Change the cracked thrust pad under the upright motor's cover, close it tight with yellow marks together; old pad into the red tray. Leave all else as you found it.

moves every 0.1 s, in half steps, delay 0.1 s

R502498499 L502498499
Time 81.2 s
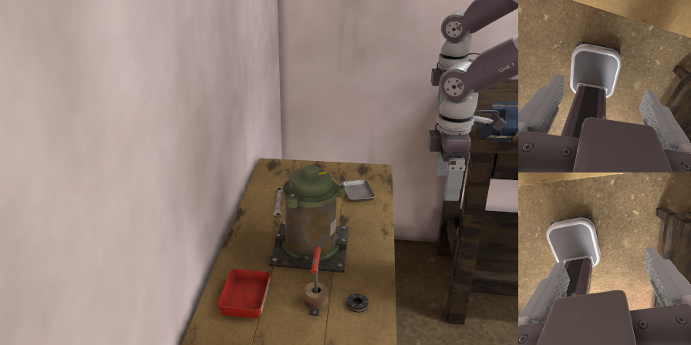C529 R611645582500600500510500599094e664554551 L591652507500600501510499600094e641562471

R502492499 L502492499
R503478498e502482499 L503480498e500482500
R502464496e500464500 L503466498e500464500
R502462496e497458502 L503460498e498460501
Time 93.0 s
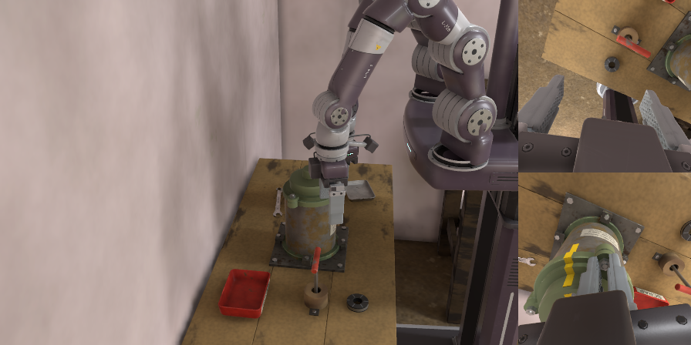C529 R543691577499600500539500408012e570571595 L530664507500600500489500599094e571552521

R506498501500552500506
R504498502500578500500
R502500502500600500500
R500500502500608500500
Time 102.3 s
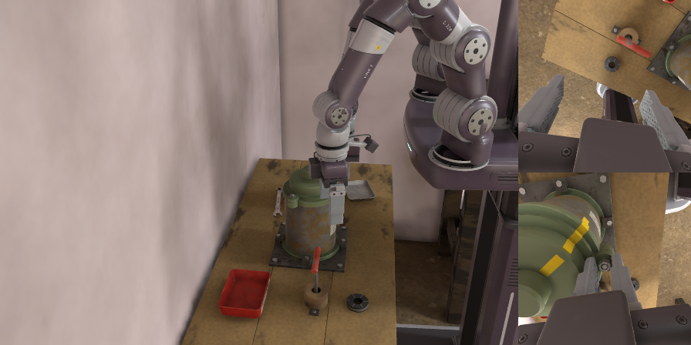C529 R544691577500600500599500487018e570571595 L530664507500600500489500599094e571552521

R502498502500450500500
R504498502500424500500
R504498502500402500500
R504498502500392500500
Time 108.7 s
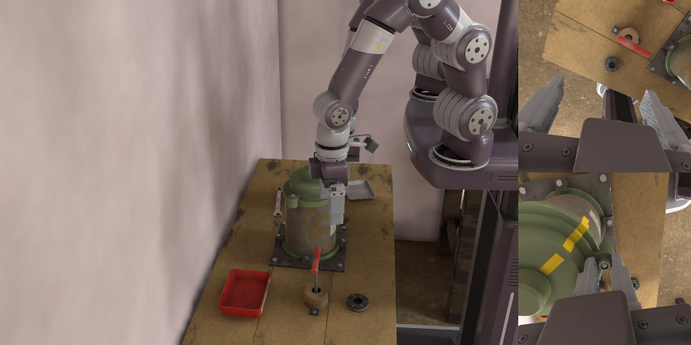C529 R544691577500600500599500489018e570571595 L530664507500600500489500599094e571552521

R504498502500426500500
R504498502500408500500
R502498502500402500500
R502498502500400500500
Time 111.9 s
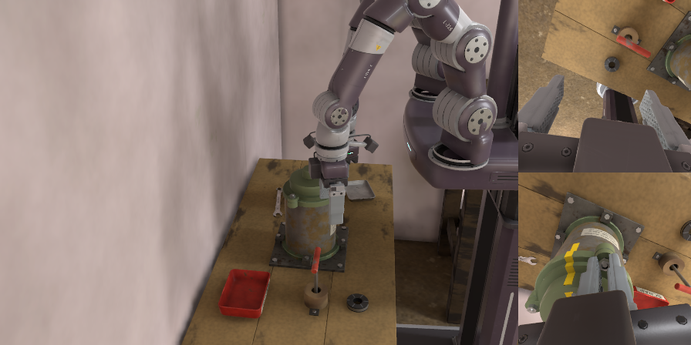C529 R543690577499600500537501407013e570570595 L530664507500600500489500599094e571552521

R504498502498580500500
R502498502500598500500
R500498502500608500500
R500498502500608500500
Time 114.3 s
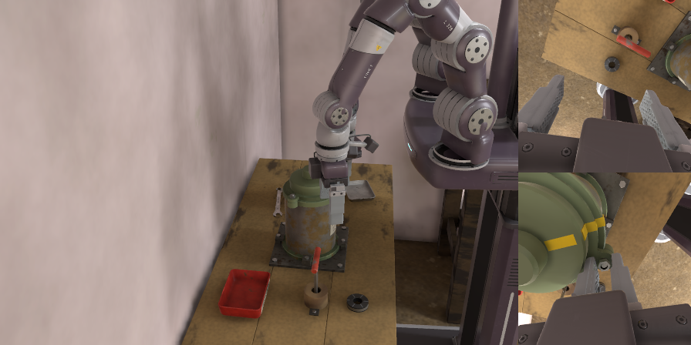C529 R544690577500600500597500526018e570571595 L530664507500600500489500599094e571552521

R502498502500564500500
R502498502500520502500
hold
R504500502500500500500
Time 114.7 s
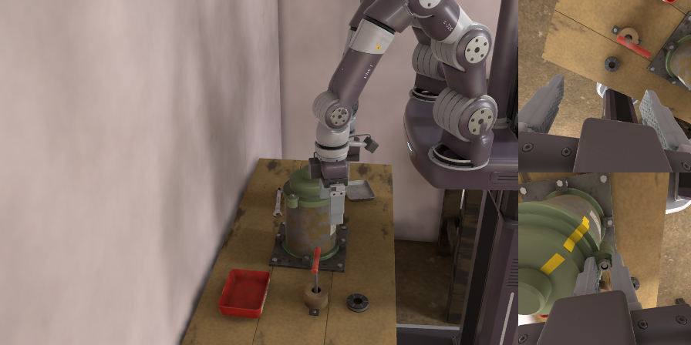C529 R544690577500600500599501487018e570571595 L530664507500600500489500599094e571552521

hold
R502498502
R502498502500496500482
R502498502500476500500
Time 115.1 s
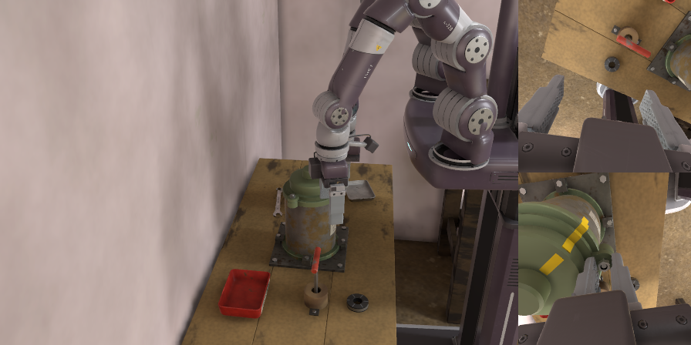C529 R544690577500600500599500487018e570571595 L530664507500600500489500599094e571552521

R504498504500452500500
R504498504500426500500
R504498504500408498500
R504498504500402498500
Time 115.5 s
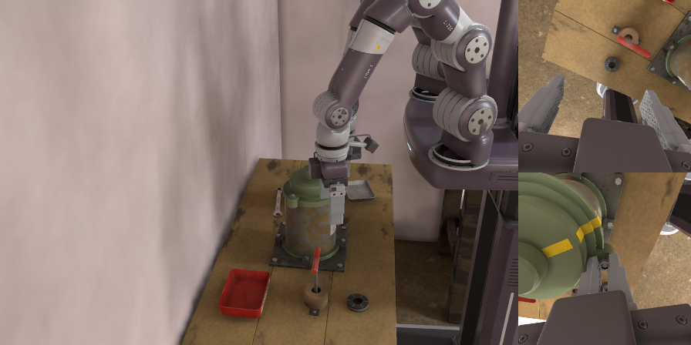C529 R544690577499600500595501530012e570571595 L530664507500600500489500599094e571552521

R504498502500400500500
R502498502500400500500
R502498502500398498500
R502498502500398500500
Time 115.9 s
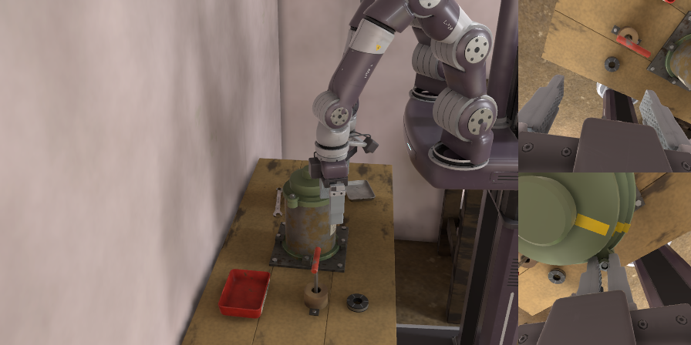C529 R544690577500600500548500588012e570571595 L530664507500600500489500599094e571552521

R502498502500398500500
R502498502500400500500
R502498502500400500500
R502498502500400500500
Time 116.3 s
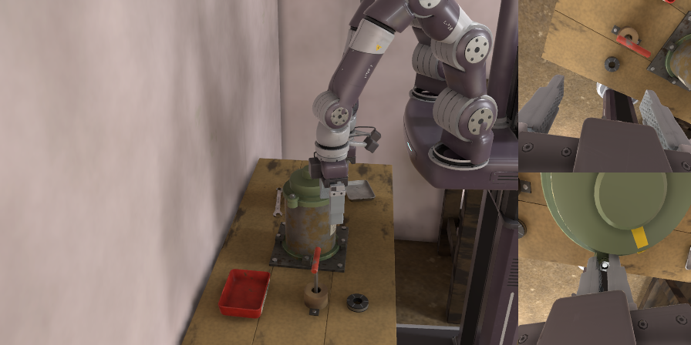C529 R544690577500600500472500596012e570571595 L530664507500600500489500599094e571552521

R502498502500400500500
R502498502500400500500
R502498502500400500500
R502498500500398500500
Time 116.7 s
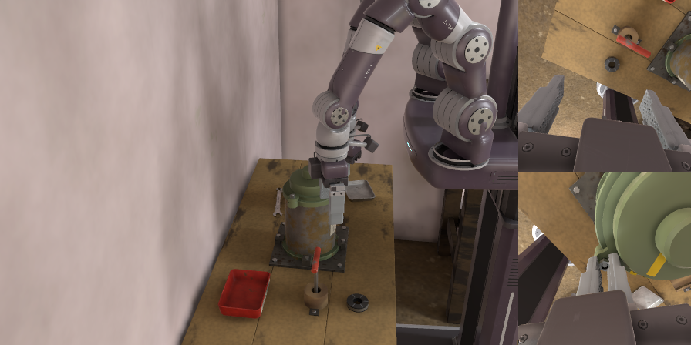C529 R544690577500600500413500550012e570571595 L530664507500600500489500599094e571552521

R502498500500398500500e494496495 Le500502500
R502498500500398500500
R504498500500398500500
R504498500500400500500
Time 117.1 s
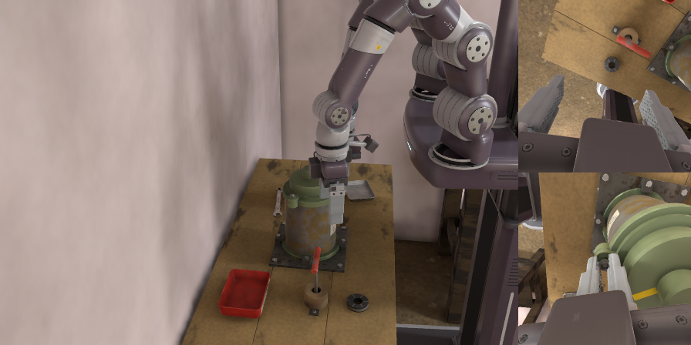C529 R544690577500600500403500475012e569570595 L530664507500600500489500599094e571552521

R504498500500400500500
R504498500500398500500
R504498502500398498500
R504498502500398498500
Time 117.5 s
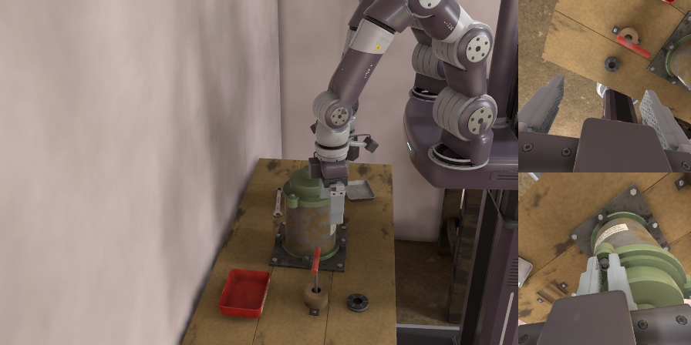C529 R543690577499600500449500414012e570570595 L530664507500600500489500599094e571552521

R504498502500400500500
R504498502500400500500
R504498502500406498500
R504498502500442498500
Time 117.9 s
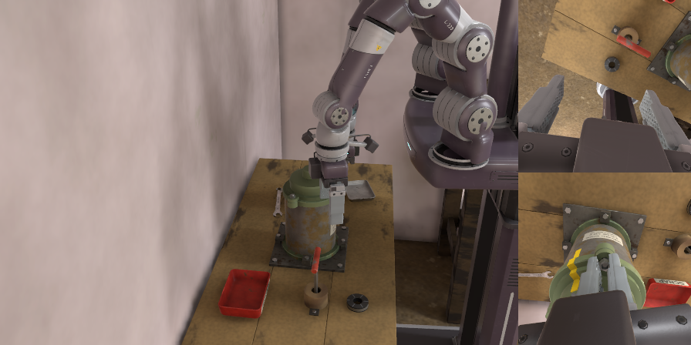C529 R543690577499600500522500403012e570570595 L530664507500600500489500599094e571552521

hold
hold
R504498502500500500500
hold
R504498502500504500510
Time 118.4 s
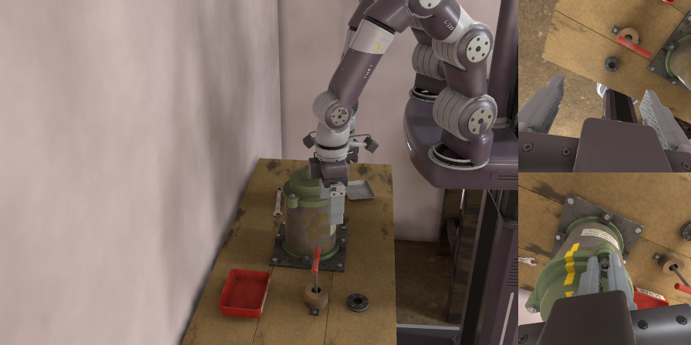C529 R543690577500600500539500408012e569570595 L530664507500600500489500599094e571552521

R504498502500524500506
R502498502498548500500
R502498502500576500500
R502498502500600500500
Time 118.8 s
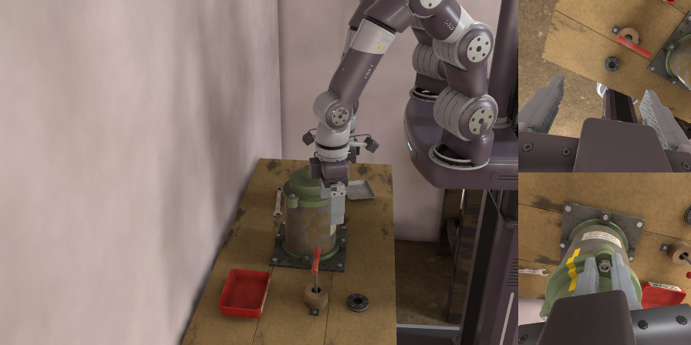C529 R544690577500600500514500401018e569570595 L530664507500600500489500599094e571552521

R500498502500608502500
R502500502500608502500
R502500502500610500500
R502498502500610500500
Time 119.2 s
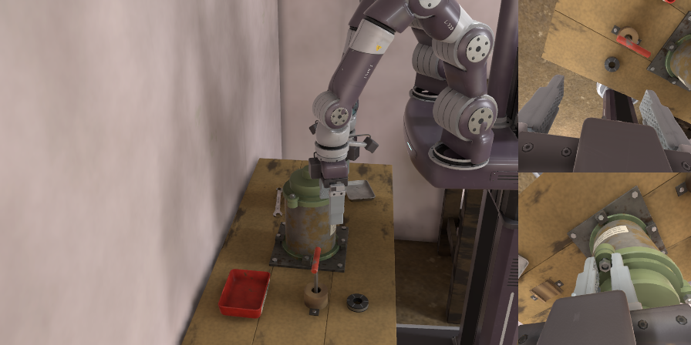C529 R544690577499600500437500423018e570570595 L530664507500600500489500599094e571553521

R502498502500608500500
R502498502500608500500
R502498504500610500500
R502498504500610500500
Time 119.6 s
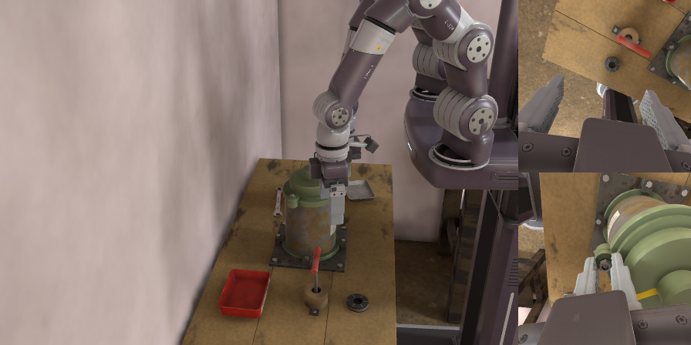C529 R544690577500600500400500494018e569570595 L530664506500600500489500599094e571553521

R502498502500610500500
R502498500500610500500
R504500502500610500500
R502500502500610502500
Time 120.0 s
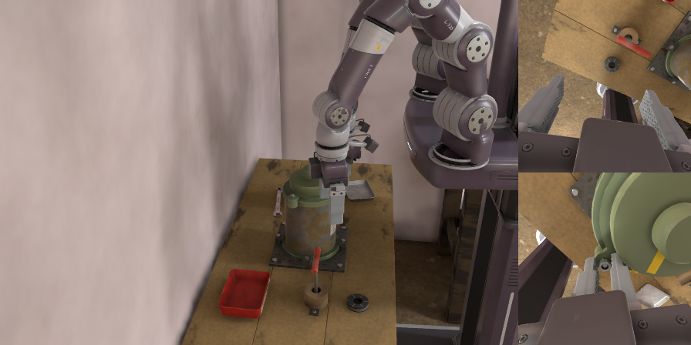C529 R544690577500600500429500571018e570570595 L530664507500600500489500599094e571553521

R502498502500610502500
R502498502500610500500
R502498502500608500500
R502498502500608500500
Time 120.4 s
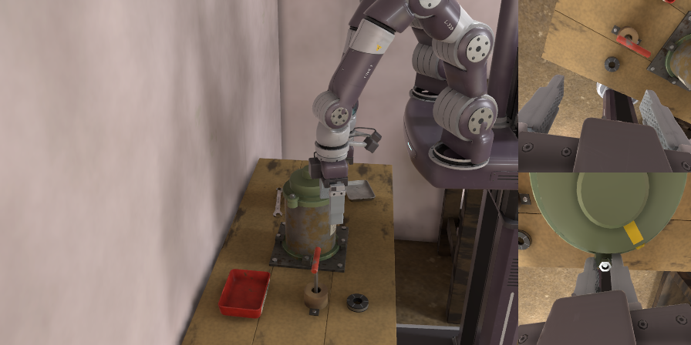C529 R544690577500600500506500600018e570570595 L530664507500600500489500599094e571553521

R502498502500610500500
R502500502500610502500
R504500502500608502500
R504498502498608500500
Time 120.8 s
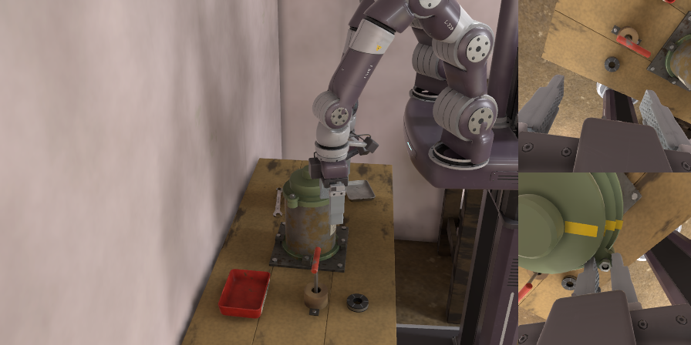C529 R544690577500600501578500563018e570570595 L530664507500600500489500599094e571553521

R502498502498610500500
R502498502500602500500
R502498502500562502500
R502498502500522502500
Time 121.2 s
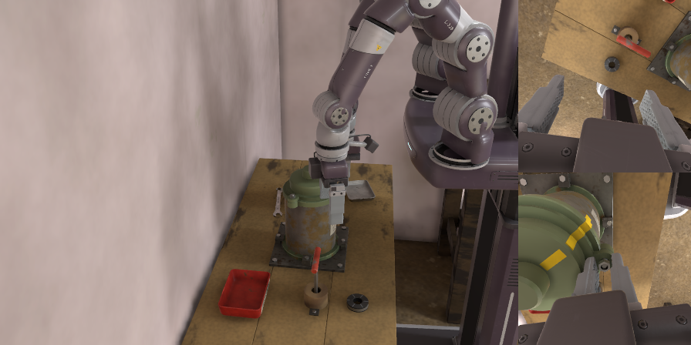C529 R544690577500600500600500491018e570570595 L530664507500600500489500599094e571553521

hold
hold
R502498502500476500482
R502498502500448500500
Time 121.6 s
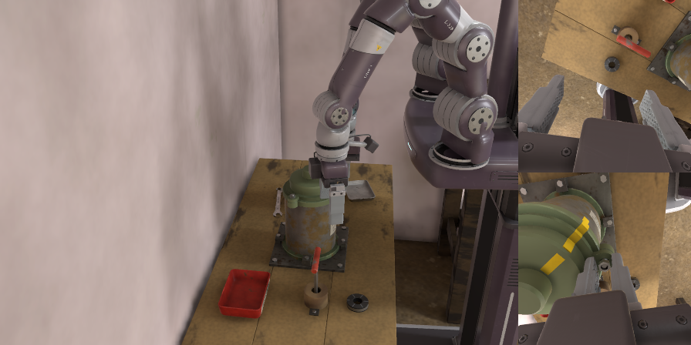C529 R544690577500600500599500489018e570570595 L530664507500600500489500599094e571553521

R502498502500426500500
R502498502500408500500
R502498502500400500500
R502498502500398500500
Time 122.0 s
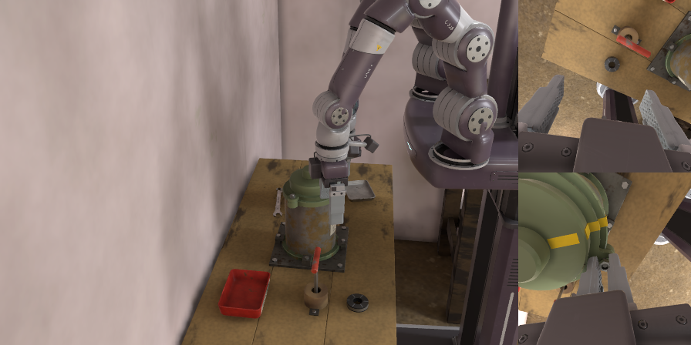C529 R544690577499600500588501548012e570570595 L530664507500600500489500599094e571552521

R502498502500400498500
R502498502500400498500
R502498502500400500500
R502498502500400500500
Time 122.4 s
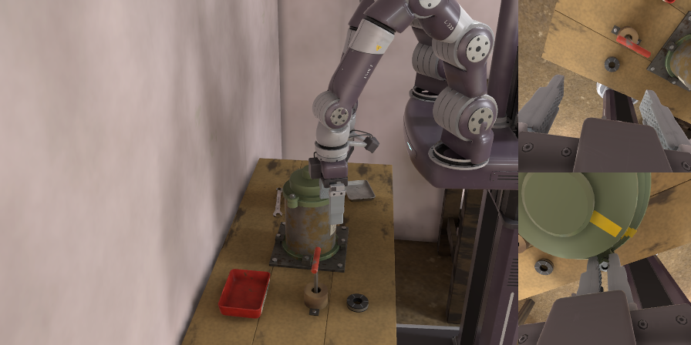C529 R544690577500600500529500596012e570570595 L530664507500600500489500599094e571553521

R502498502500398500500
R502498502500398500500
R502498502500398500500
R502498502500400500500
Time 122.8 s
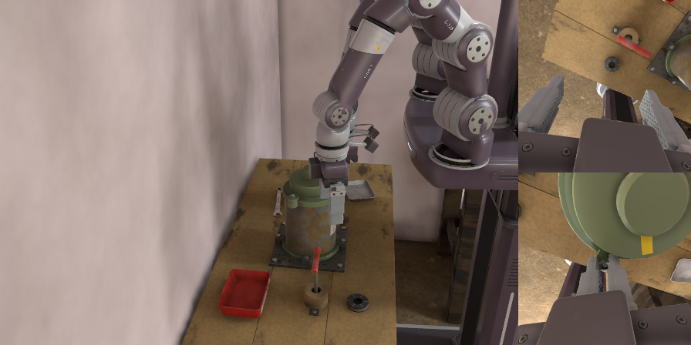C529 R544690577500600500454500589012e570570595 L530664507500600500489500599094e571553521

R502498502500398500500
R502498502500398500500
R502498502500400500500
R502498502500400500500
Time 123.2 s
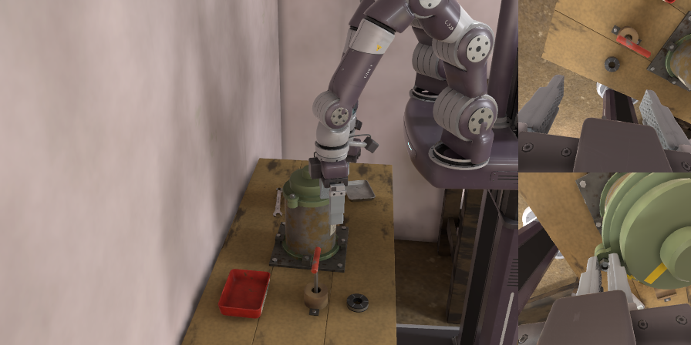C529 R544690577500600500405500531012e570570595 L530664507500600500489500599094e571553521

R502498502498398500500
R502498502498398500500
R502498502500400500500
R502496502500400500500
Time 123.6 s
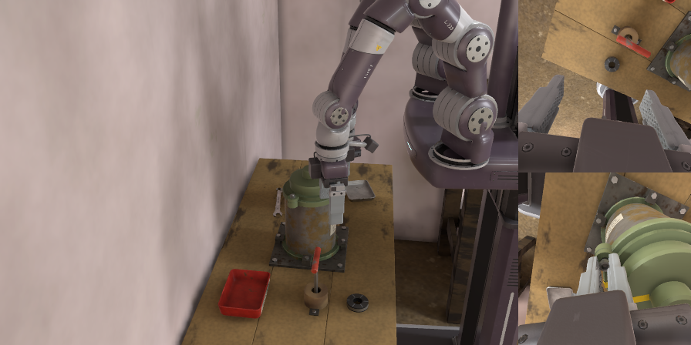C529 R544690577500600500411500455012e570570595 L530664507500600500489500599094e571553521

R502496502500400500500
R502496502500398500500
R502496502500398500500
R502496502498406500500
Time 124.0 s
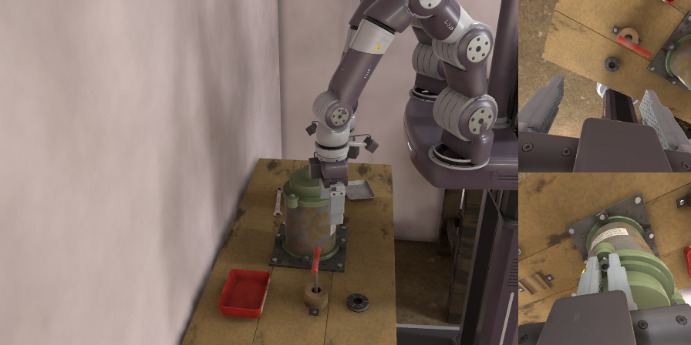C529 R544689577500600500467500406012e570570595 L530664507500600500489500599094e571553521

R504496502498440500500
hold
R502498502
hold
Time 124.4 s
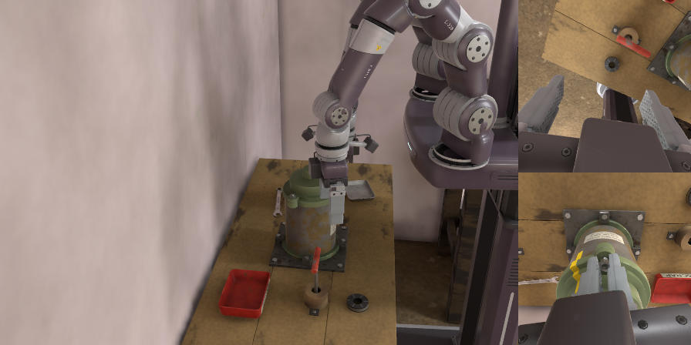C529 R544689577500600500502500400012e570570596 L530664507500600500489500599094e571553521

R502496504
R505476508500504500500
R510458519500510500500
R522468548500528500500
R535492575502546500500
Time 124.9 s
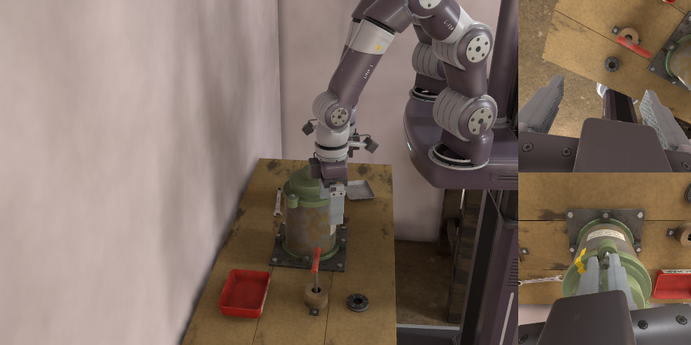C529 R544684579500600499499499400012e573566598 L530664507500600500489500599094e571553521

R538516587502554500500
R538534587502554500500
R537548583502538500500e469522531
R535556577500522500500e460534529
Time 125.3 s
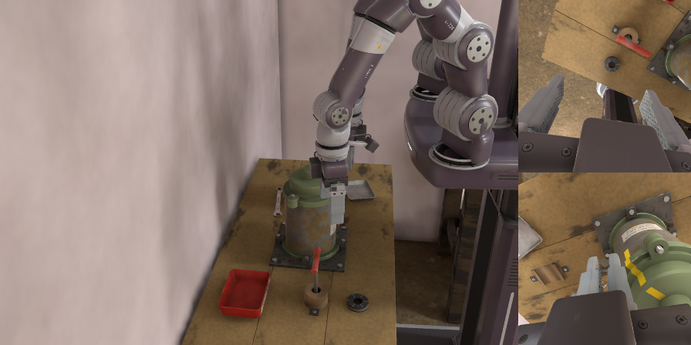C529 R552687597500600500462500408012e573564607 L530664507500600500489500599094e571553521

R534560573500522500500e453546532
R532564573500530500500e445554539
R532564570500540502500e440562547
R532566568500550502500e446568555
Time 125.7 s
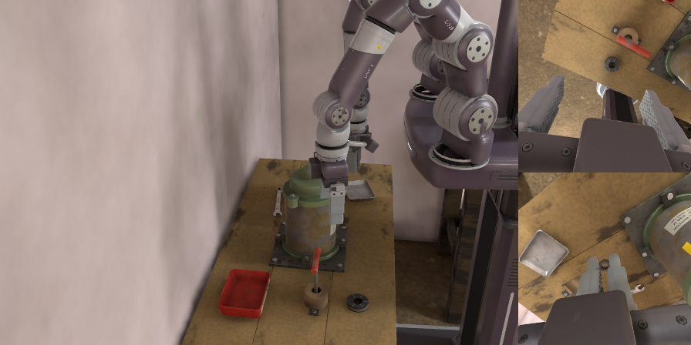C529 R558700613500600500444500417012e563573614 L530664507500600500489500599094e571552521

R532566570502556500500e457574566 Le502500500
R532564570502556500500
R532566570502556502500
R532566568502556502500
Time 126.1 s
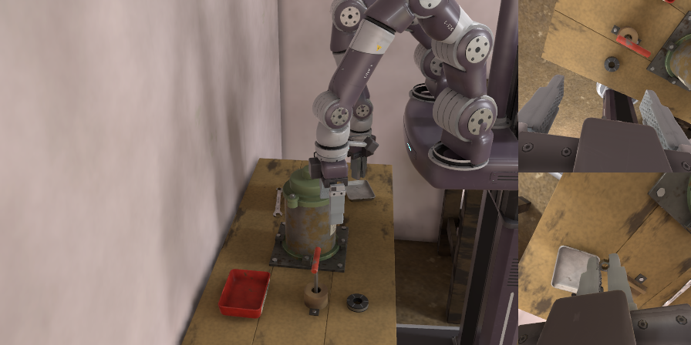C529 R565715628500600499416500445012e553589630 L530664507500600500489500599094e571553521

R529560562502550500500
R525550554502544500500
R520540542502534500500
R515528529502524500500
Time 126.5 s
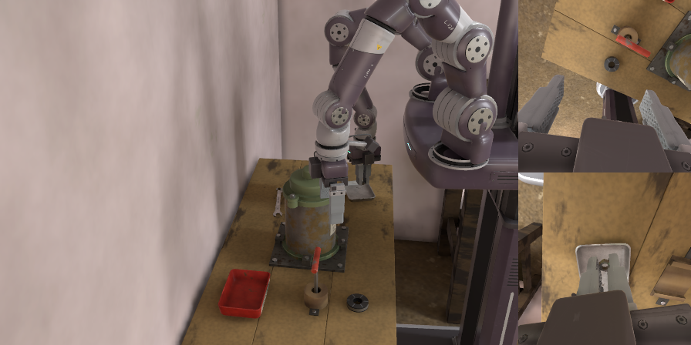C529 R570728642500600499402500480012e553604649 L530664507500600500489500599094e571553521

R509514515502514500500
hold
hold
R500500500
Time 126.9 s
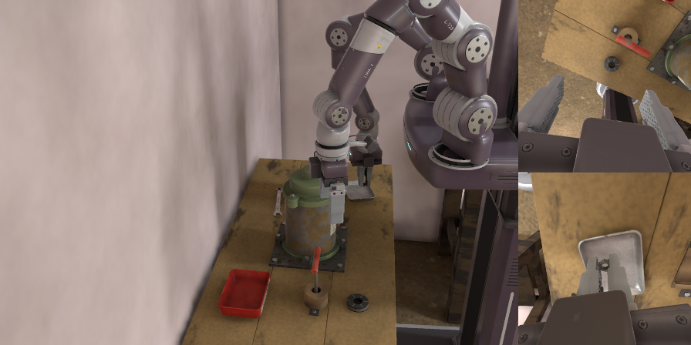C529 R572732646500600500400500492012e555608654 L530664507500600500489500599094e571553521

R500504502
R493520511500498500500
R488536519500496500500
R491536515
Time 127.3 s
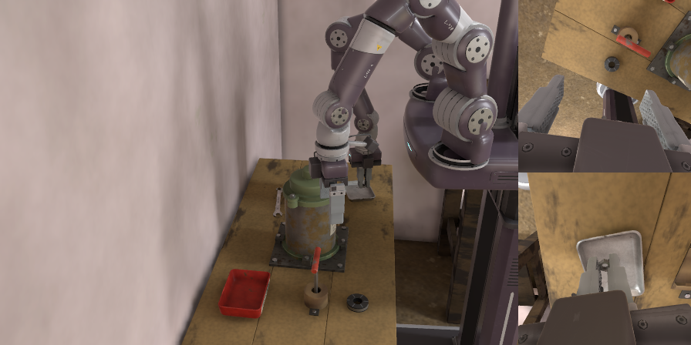C529 R571734647500600500400500491012e555610655 L530664507500600500489500599094e571553521

R495530508500498502500
R498526502
R502522500
R504512500
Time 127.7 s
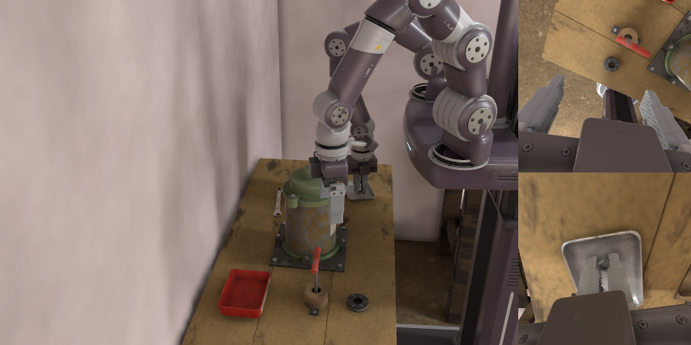C529 R570742650500600500401500489012e555617658 L530664507500600500489500599094e571553521

R502502500500500500500
hold
hold
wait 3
R500500498
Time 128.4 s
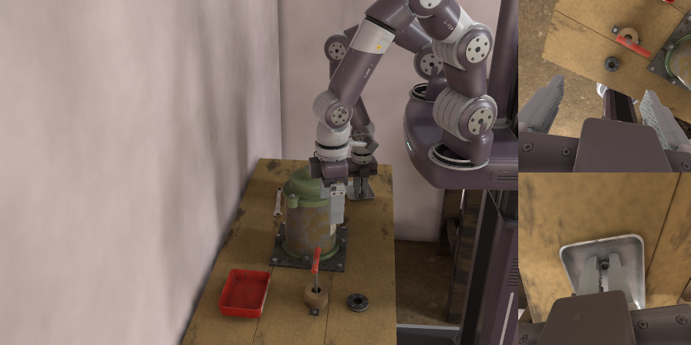C529 R570744650500600500401500489012e554619658 L530664507500600500489500599094e571553521

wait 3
R502500500
R502502500
hold
hold
R502502500500500500510
hold
hold
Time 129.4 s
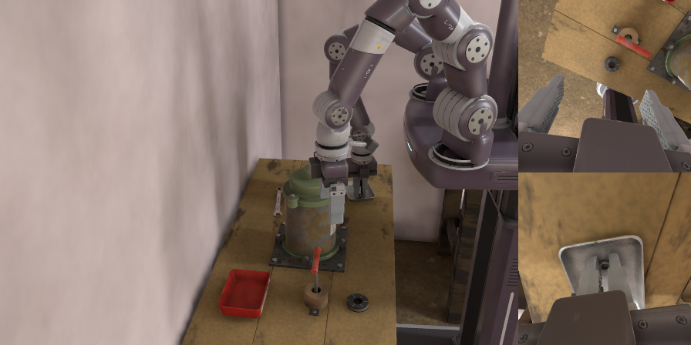C529 R570744649500600500401500489012e554619657 L530664507500600500489500599094e571553521

hold
hold
hold
R500484500
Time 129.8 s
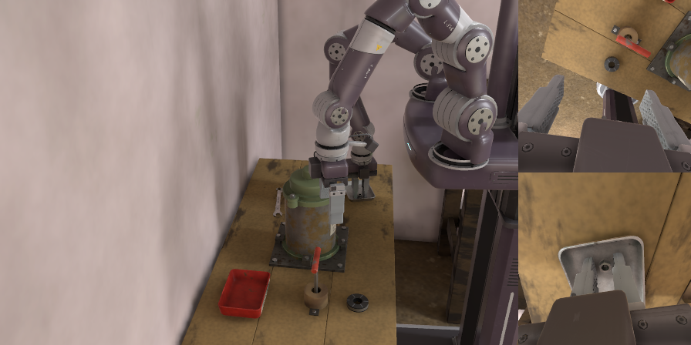C529 R570744649500600500401500489022e554619657 L530664507500600500489500599094e571553521

R500458498
R491438493500508500500
R479428486500520500500
R468422481500530500500
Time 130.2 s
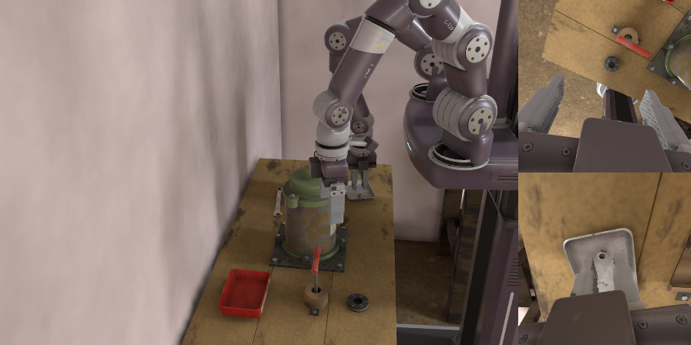C529 R568734648500600500400500494022e554611656 L530664507500600500489500599094e571553521

R460418477500536500500
R458414474500538500500
R456414474500540500500
R454412474498536498500
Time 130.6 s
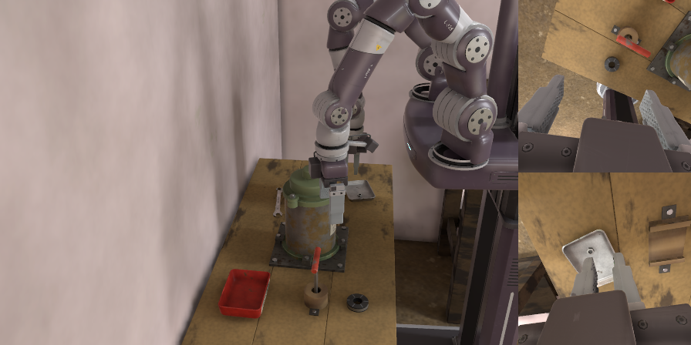C529 R559716643499600501402499521022e554591645 L530664507500600500489500599094e571553521

R456414474498528498500
R456412476500522500500e527420464 Le502500500
R456414476500514500500
R455416472500516500500
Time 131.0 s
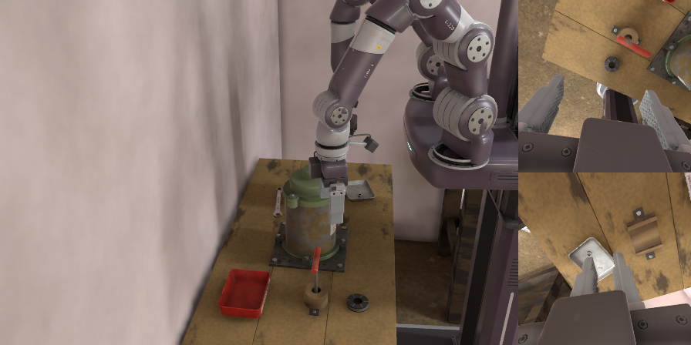C529 R549696637500600500408499540022e561572636 L530664507500600500489500599094e572553521

R453416466500530500500
R450422460498540498500
R448430450498542498500
R445442439500544500500
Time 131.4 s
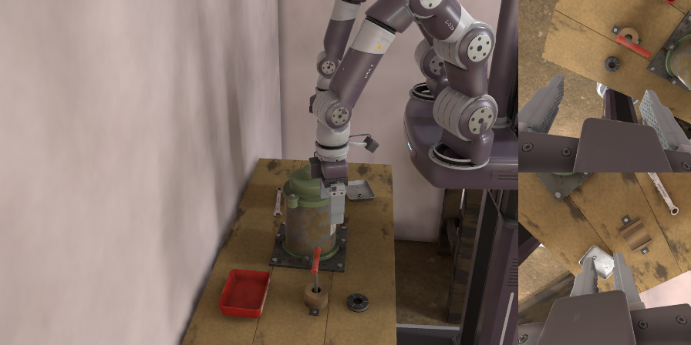C529 R538679629500600500420500560022e569560629 L530664507500600500489500599094e571553521

R446456428500546500500
R447472420498544500500
R448484414498542500500
R450492410498542502500
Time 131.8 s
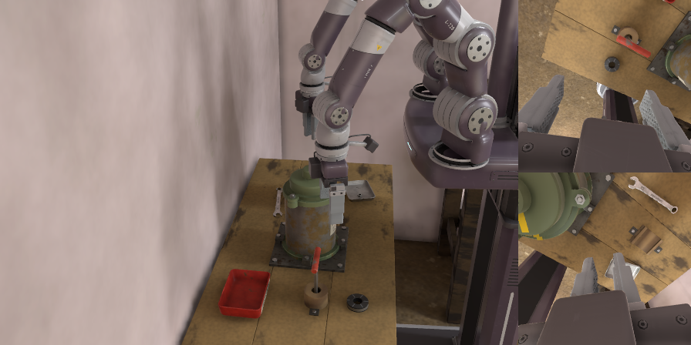C529 R526671613500600500445500583022e570558620 L530664507500600500489500599094e571553521

R452496410498540502500
R454500410498540500500
R456506409498540500500
R460514407500542502500
